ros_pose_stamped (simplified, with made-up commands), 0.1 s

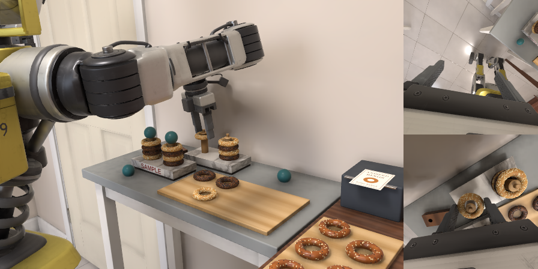R 542 -157 930, 11 -9 -99, -59 -80 1, 56. L 300 269 1140, 0 0 -100, 0 -100 0, 110. Base. Camera -439 -580 1233, 88 39 -28, 39 -92 -6
right_pose: {position: {x: 0.5417, y: -0.1567, z: 0.9298}, orientation: {x: 0.947, y: -0.312, z: 0.066, w: 0.025}}
right_gripper: {position: 0.0561}
left_pose: {position: {x: 0.3002, y: 0.2693, z: 1.1400}, orientation: {x: 1.000, y: 0.000, z: 0.000, w: 0.000}}
left_gripper: {position: 0.1100}
base: {forward: 0.0000, left: 0.0000, turn_left: 0.000}

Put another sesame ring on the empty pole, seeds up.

right_pose: {position: {x: 0.5419, y: -0.1566, z: 0.8969}, orientation: {x: 0.947, y: -0.312, z: 0.067, w: 0.024}}
right_gripper: {position: 0.0524}
left_pose: {position: {x: 0.3003, y: 0.2692, z: 1.1401}, orientation: {x: 1.000, y: 0.000, z: 0.000, w: 0.000}}
base: {forward: 0.0000, left: 0.0001, turn_left: 0.000}
